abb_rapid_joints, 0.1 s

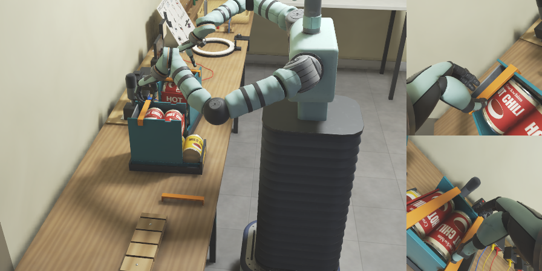R joints 82 67 -78 110 -143 76 -131, 529 -205 271, 0 0 -100, 100 0 0, 81, tips 13 -10 103, 18 89 104, 3 90 105. L joints 63 38 -39 88 72 -105 80, 600 153 282, 0 1 -100, -100 -2 0, 27, tips 13 -20 104, 18 -60 105, 3 -59 106. Torso joints 330. Base. Camera 130 1790 1177, 13 -84 -53, -99 -15 -1
T_ROB_R: MoveAbsJ [81.8,67.4,-78.1,110.1,-143.0,76.2,-131.1], vmax, fine, tool0;
T_ROB_R: g_MoveTo 80.6;
T_ROB_R: Set_thumb [12.6,-10.3,103.3];
T_ROB_R: Set_index [17.8,89.0,104.3];
T_ROB_R: Set_middle [3.4,89.6,105.3];
T_ROB_L: MoveAbsJ [63.1,37.7,-38.7,88.4,72.1,-105.0,80.1], vmax, fine, tool0;
T_ROB_L: g_MoveTo 26.7;
T_ROB_L: Set_thumb [12.8,-20.1,104.1];
T_ROB_L: Set_index [18.3,-59.5,105.4];
T_ROB_L: Set_middle [3.4,-59.3,105.8];
Set_torso [329.6];
Set_base [0.0,0.0,0.0];

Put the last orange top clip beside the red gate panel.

T_ROB_R: MoveAbsJ [81.8,67.3,-78.1,110.1,-143.1,76.3,-131.1], vmax, fine, tool0;
T_ROB_L: MoveAbsJ [64.7,41.6,-36.6,87.0,84.2,-109.6,70.1], vmax, fine, tool0;
T_ROB_L: g_MoveTo 33.5;
T_ROB_L: Set_thumb [12.8,-16.6,104.1];
T_ROB_L: Set_index [17.6,-61.9,105.4];
T_ROB_L: Set_middle [3.4,-62.0,104.9];
